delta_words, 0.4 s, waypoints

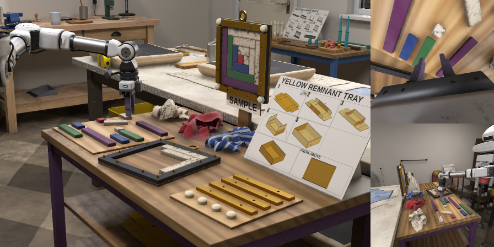R -200 546 2030, 1 100 0, 15 0 99, 38. Base. Camera 642, 0 28 96, 100 0 0

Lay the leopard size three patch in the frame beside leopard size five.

R left 93 down 30 away 132 ccw 15
